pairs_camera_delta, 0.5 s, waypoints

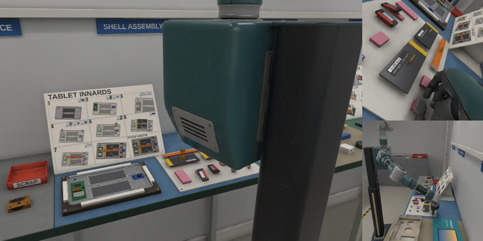R 181 106 1215, -1 94 34, -91 13 -38, 16, tips 17 25 107, 17 68 108, 6 43 74, -10 41 66, -21 39 60. Base. Camera 530, 0 -94 -35

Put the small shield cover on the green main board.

position x=+0 y=+1 z=+1 rotation rx=+0.1 ry=+0.0 rz=+0.0 grip=-7 thumb thumb_x=+0 thumb_y=+5 thumb_z=+0 index index_x=+1 index_y=-5 index_z=+0 middle middle_x=+0 middle_y=+0 middle_z=+0 ring ring_x=+0 ring_y=+0 ring_z=+0 little little_x=+1 little_y=+0 little_z=+0 | base forward=+0 left=+0 turn_left=+0.0
